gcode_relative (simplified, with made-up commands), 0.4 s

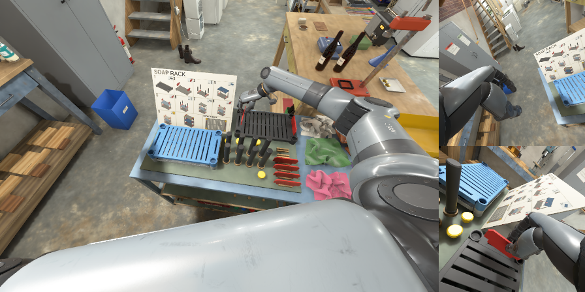R 652 -235 122, 0 5 -100, 38 92 5, 0, tips 17 39 123, 24 54 125, 6 54 124, -14 42 57. L 467 387 549, 0 0 -100, -100 0 0, 20, tips 17 -21 123, 26 -71 125, 6 -44 75, -13 -40 67. Base. Head -10 59. Camera 118 -11 705, 51 -9 -86, -17 -99 0

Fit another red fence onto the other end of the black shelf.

T1 G91 G1 X8.4 Y11.9 Z-13.3 A0.2 B0.0 C4.2 S0.1
T2 G91 G1 X0.0 Y0.0 Z0.0 A0.0 B0.0 C0.0 S19.8
